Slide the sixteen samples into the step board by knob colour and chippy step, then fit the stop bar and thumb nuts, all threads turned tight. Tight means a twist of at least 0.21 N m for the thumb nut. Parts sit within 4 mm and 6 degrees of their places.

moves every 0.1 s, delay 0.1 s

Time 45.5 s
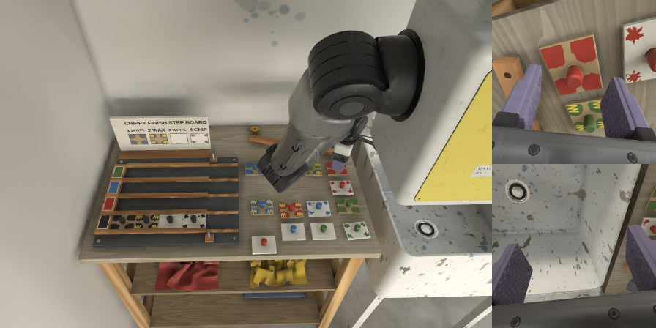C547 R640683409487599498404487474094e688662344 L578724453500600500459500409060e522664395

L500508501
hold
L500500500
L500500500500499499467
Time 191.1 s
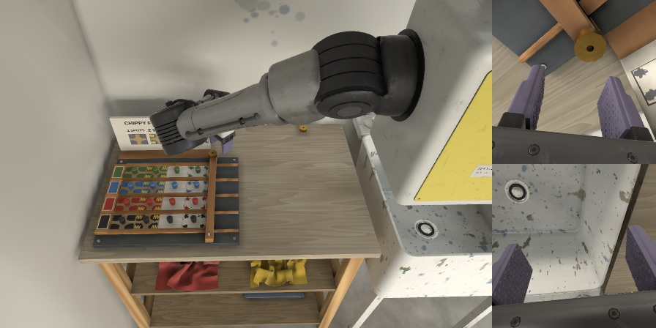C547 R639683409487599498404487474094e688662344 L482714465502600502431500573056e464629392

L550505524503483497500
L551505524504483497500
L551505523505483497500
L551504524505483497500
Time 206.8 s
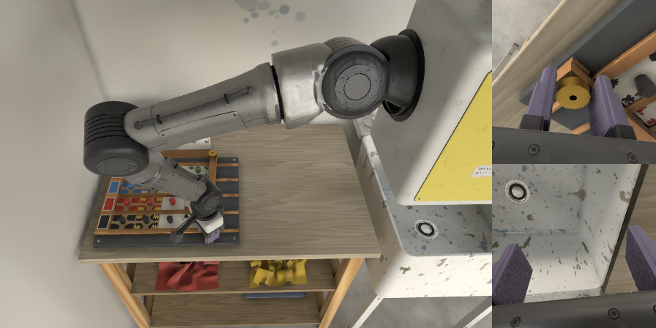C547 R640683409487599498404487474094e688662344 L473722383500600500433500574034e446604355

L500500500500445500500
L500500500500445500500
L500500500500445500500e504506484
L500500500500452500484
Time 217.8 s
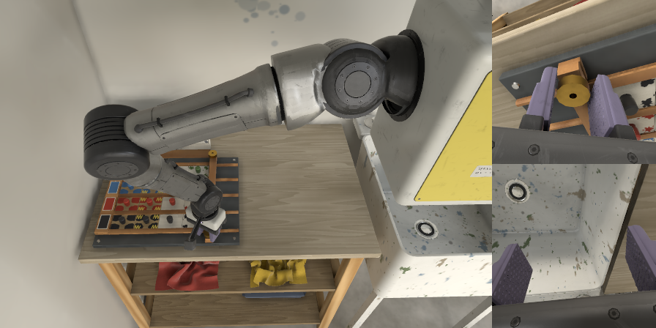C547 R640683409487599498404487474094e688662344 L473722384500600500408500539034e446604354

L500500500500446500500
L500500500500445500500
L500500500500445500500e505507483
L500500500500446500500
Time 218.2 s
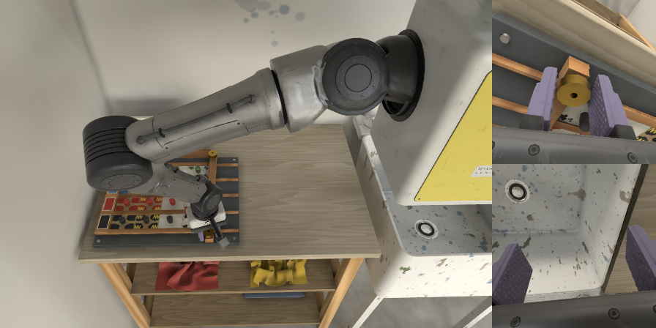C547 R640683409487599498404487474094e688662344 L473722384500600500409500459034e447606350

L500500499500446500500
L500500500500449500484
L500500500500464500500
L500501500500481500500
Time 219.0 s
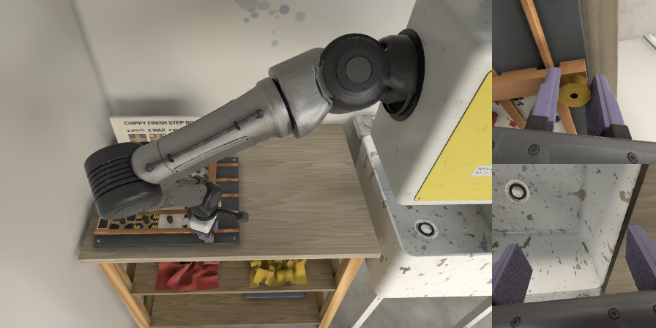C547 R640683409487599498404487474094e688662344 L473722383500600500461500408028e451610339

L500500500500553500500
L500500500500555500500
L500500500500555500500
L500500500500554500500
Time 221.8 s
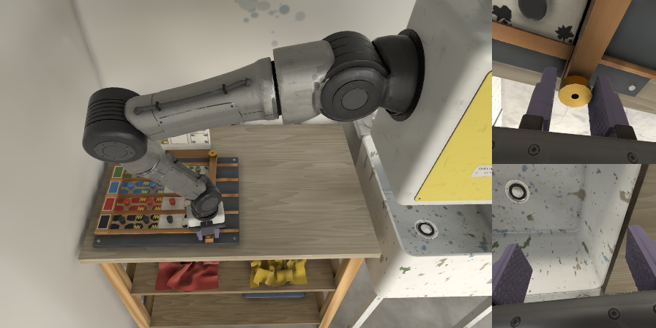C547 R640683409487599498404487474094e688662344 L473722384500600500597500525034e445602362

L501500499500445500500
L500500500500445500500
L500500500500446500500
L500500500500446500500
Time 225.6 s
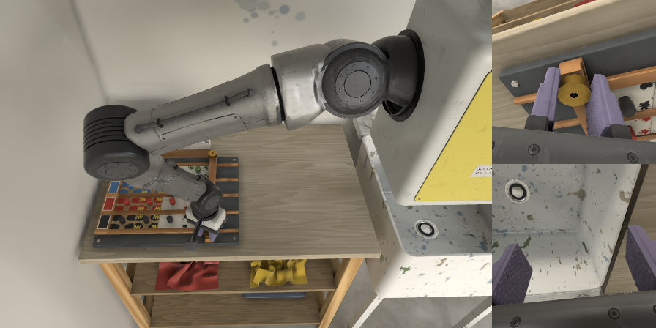C547 R640683409487599498404487474094e688662344 L473722383500600500415500553028e446604355

L499500500500555500500
L499500500500555500500
L499500500500554500500
L499500500500554500500
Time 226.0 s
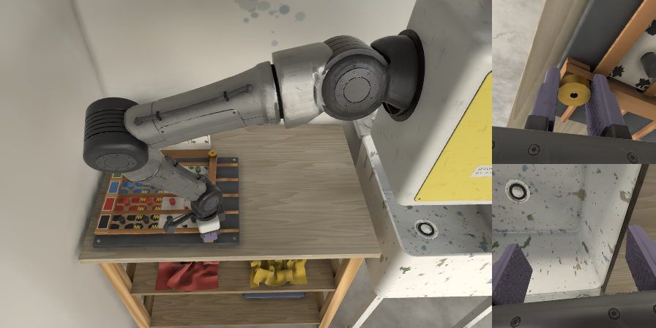C547 R640683409487599498404487474094e688662344 L473722383500600500482500598028e446603358

L499500500500555500500
L499500500500555500500
L499500500500555500500
L499500500500554500500
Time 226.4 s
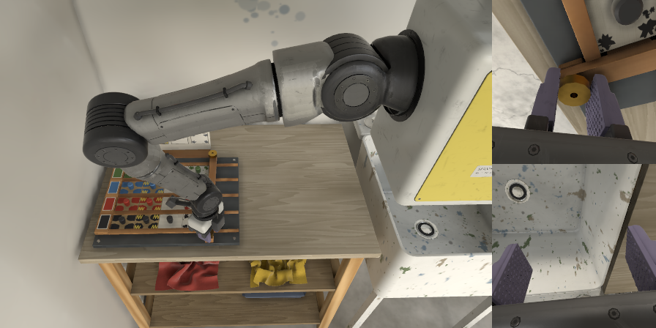C547 R640683409487599498404487474094e688662344 L473722383500600500560500580028e445602360

L499500500500554500500
L499500500500555500500
L500500500500552500510
L500500500500536500506
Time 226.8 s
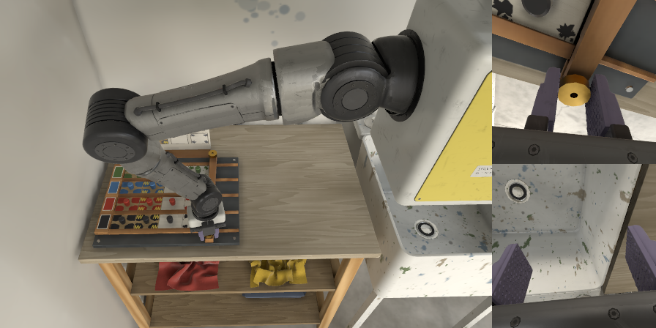C547 R640683409487599498404487474094e688662344 L473722383500600500599500510028e445602362

L500500500500518500500
L500500500500503500500
L500500500500490500500
L500500500500471500500
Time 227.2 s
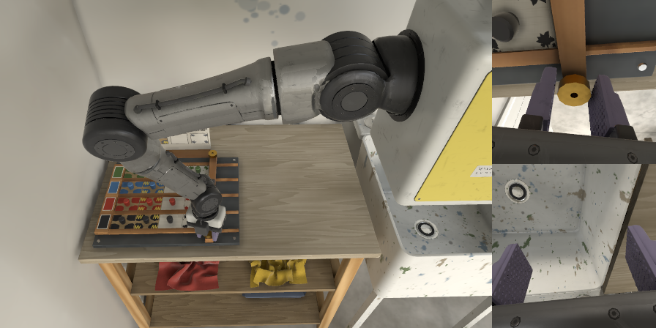C547 R640683409487599498404487474094e688662344 L473722383500600500597500477034e445602363

L500500501500454500500
L500500500500447500500
L500500500500446500500
L500500500500445500500
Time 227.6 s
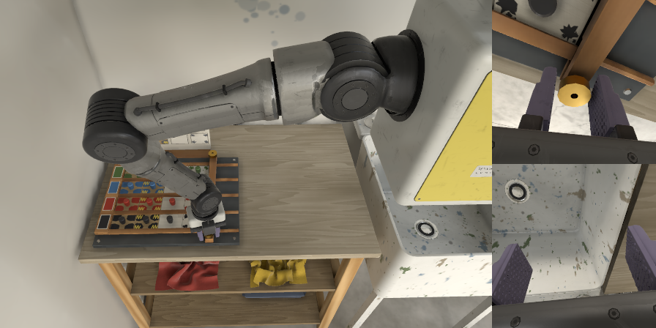C547 R640683409487599498404487474094e688662344 L473722384500600500593500535034e445602362

L500500500500445500500
L500500500500446500500
L500500500500446500500
L500500500500445500500
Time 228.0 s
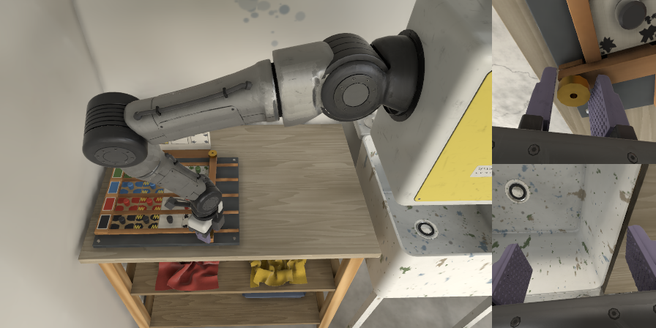C547 R640683409487599498404487474094e688662344 L473722383500600500537500593034e445602360

L500500500500445500500
L500500500500446500500
L500500500500446500500
L500500500500446500500
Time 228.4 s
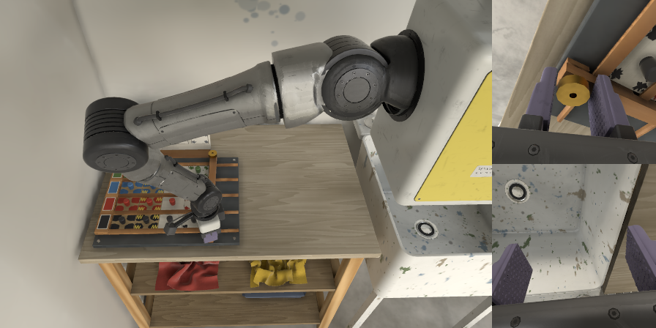C547 R640683409487599498404487474094e688662344 L473722383500600500457500590034e446603357

L500500500500445500500
L501500500500445500500
L501500500500446500500
L500500500500446500500
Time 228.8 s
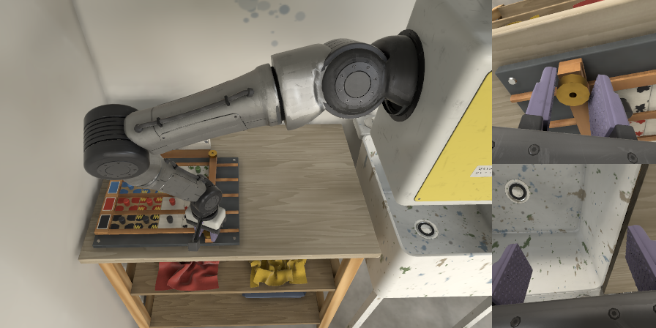C547 R640683409487599498404487474094e688662344 L473722384500600500404500529034e446604354

L500500500500446500500
L500500500500445500500
L500500500500445500500e505507482
L500500500500446500500
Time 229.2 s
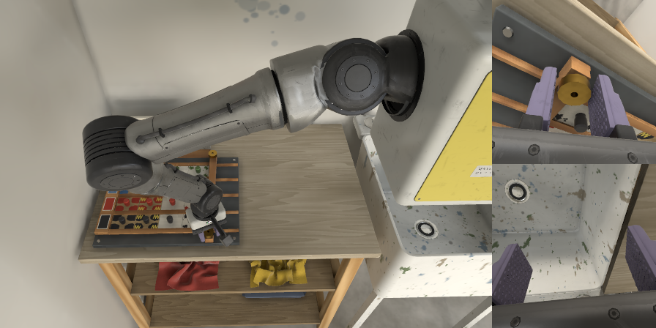C547 R640683409487599498404487474094e688662344 L473722384500600500413500450034e447606349

L500500499500449500488
L500500500500464500500
L500500500500481500500
L500500500500497500500
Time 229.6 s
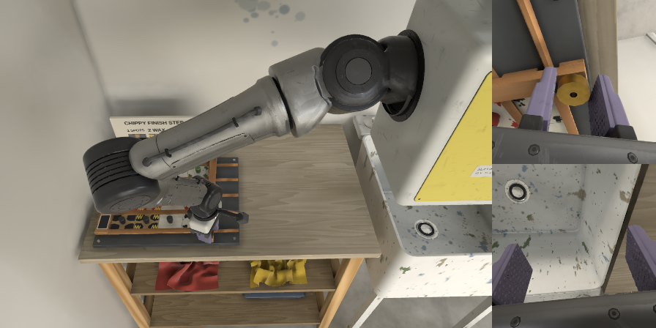C547 R640683409487599498404487474094e688663344 L473722383500600500467500406034e450610341

L500500500500510500500
L500500500500529500500
L500500500500546500500
L500500500500553500500
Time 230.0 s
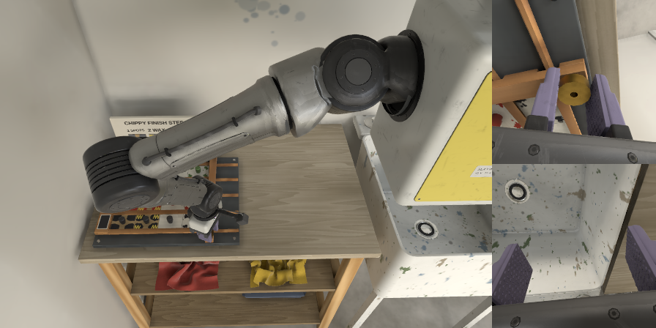C547 R640683409487599498404487474094e688663344 L473722383500600500453500412029e449609343

L500500500500554500490
L500500500500554500500
L500500500500554500500
L500500500500554500500
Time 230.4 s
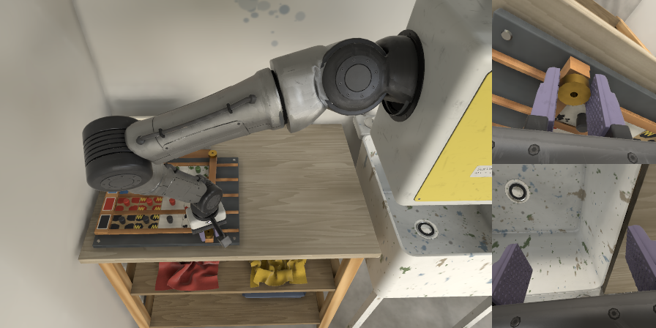C547 R640683409487599498404487474094e688663344 L473722383500600500404500473029e447606350

L500500500500551500500
L500500500500537500500
L499500500500520500500
L499500500500508500500
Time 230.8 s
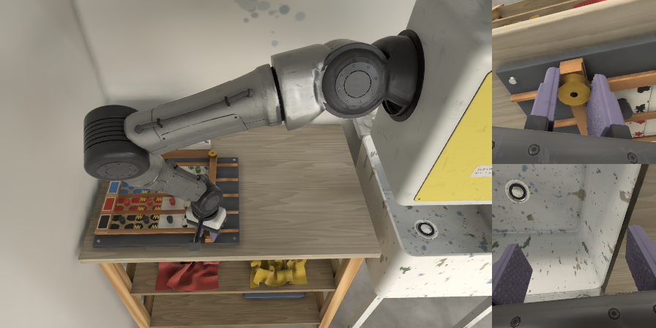C547 R640683409487599498404487474094e688663344 L473722383500600500409500542029e446604354

hold
hold
L499500500500507500500
L499500500500516500500
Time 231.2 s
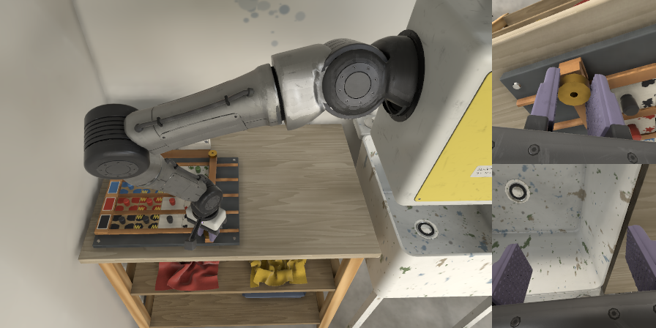C547 R640683409487599498404487474094e688663344 L473722383500600500413500549029e446604355

L499500500500524500500
L499500500500530500500
L499500500500532500500
L499500500500533500500
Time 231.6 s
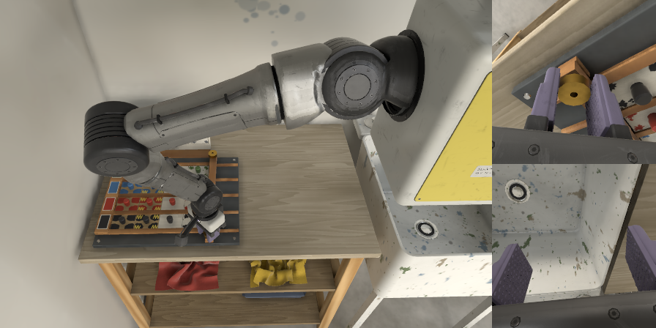C547 R640683409487599498404487474094e688663344 L473722383500600500433500574029e446604356

L499500500500534500500
L500500501500534500500
L500500501500533500500
L500500500500531500500
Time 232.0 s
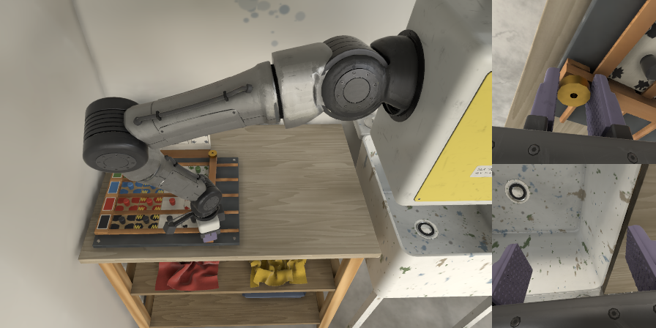C547 R640683409487599498404487474094e688663344 L473722383500600500476500597029e445603358

L500500500500525500500
L500500500500518500500
L500500500500510500500
hold
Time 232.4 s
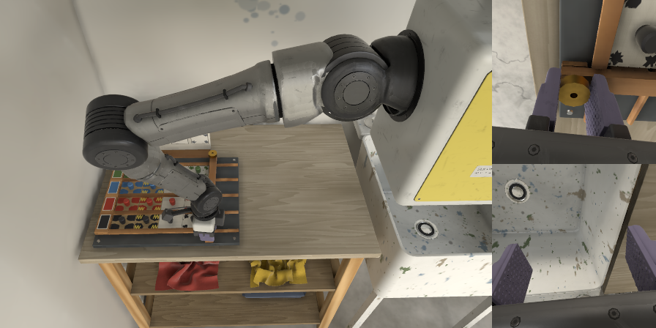C547 R640683409487599498404487474094e688663344 L473722383500600500512500599027e445603359

hold
L500500500500510500500
L500500500500519500500
L500500500500526500500
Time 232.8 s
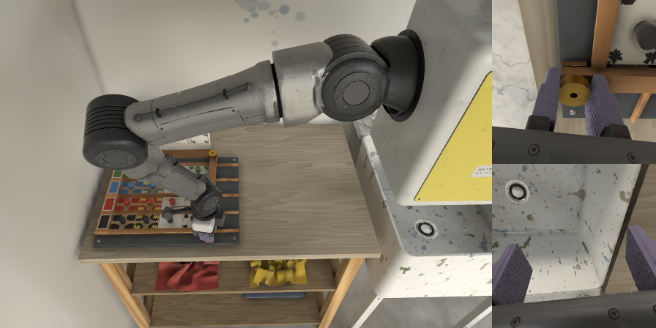C547 R640683409487599498404487474094e688663344 L473722383500600500518500598028e445603359

L500500500500531500500
L501500500500533500500
L501500500500533500500
L500500500500532499500
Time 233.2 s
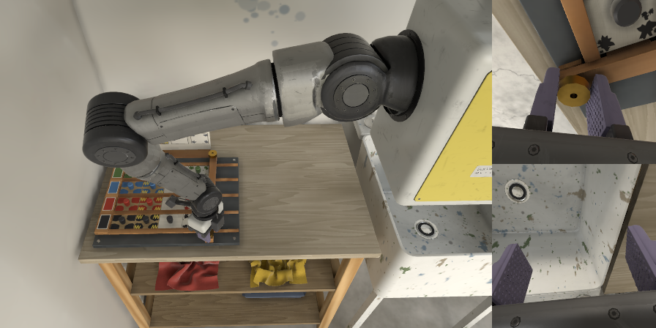C547 R640683409487599498404487474094e688663344 L473722384500600500557500582029e445602360

L500500500500531499500
L500500500500524500500
L500500499500517500490
L500500500500510500490
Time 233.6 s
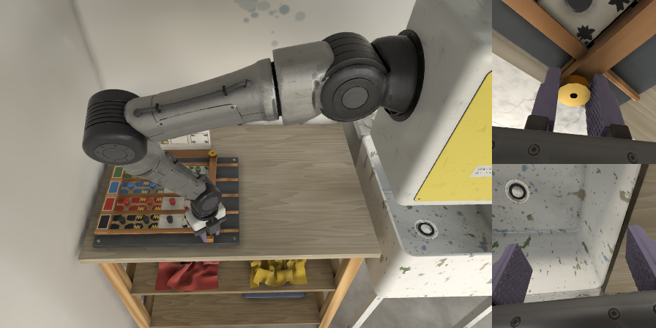C547 R640683409487599498404487474094e688663344 L473722384500600500586500552028e445602361

hold
hold
hold
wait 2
L500500500500502500513
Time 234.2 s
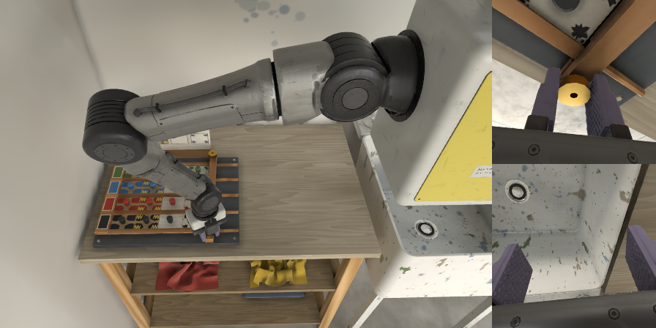C547 R640683409487599498404487474094e688663344 L473722384500600500589500545028e445602361

hold
hold
hold
L500495500
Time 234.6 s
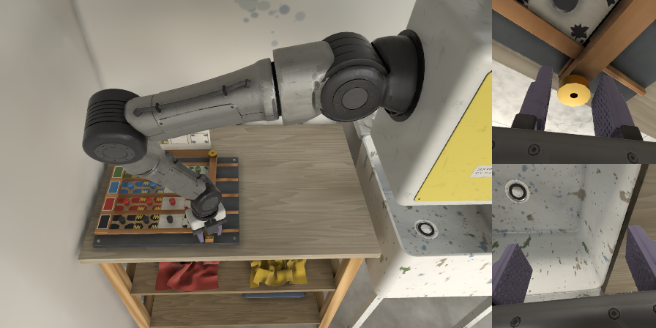C547 R640683409487599498404487474094e688663344 L473722384500600500590500544041e445602361

L500486500
L503480503500500500540
L510477508500500500540
L519480515500500500540
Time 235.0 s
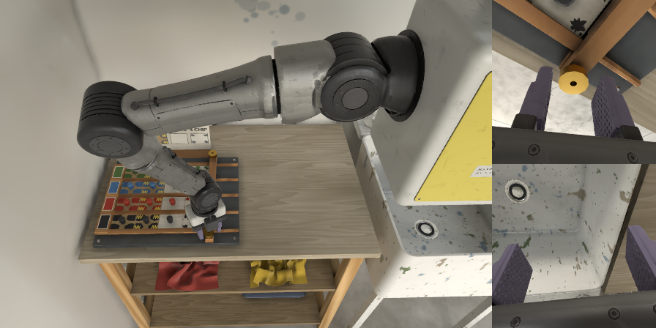C547 R639683409487599498404487474094e688663344 L474717384500600500590500544041e444598362

L528485522500500500540
L534488527500500500540
L537489529500500500532
L537488530
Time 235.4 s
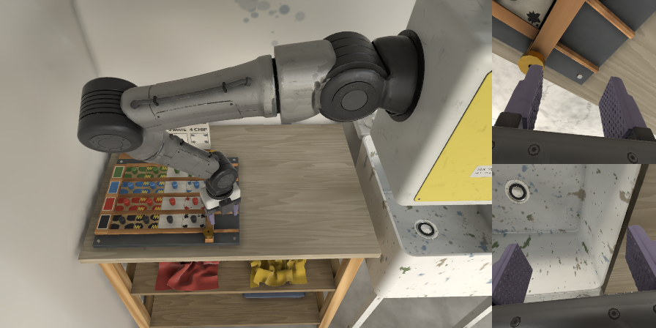C547 R640683409487599498404487474094e688663344 L485709393500600500590500544062e444598363

L538488530
L534489527
L529491524
L522493517
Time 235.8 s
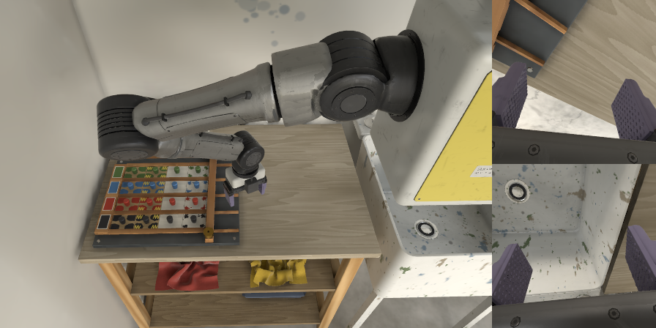C547 R640683409487599498404487474094e688663344 L501704405500600500590500544085e447609368

L514496511
L507498506
hold
hold
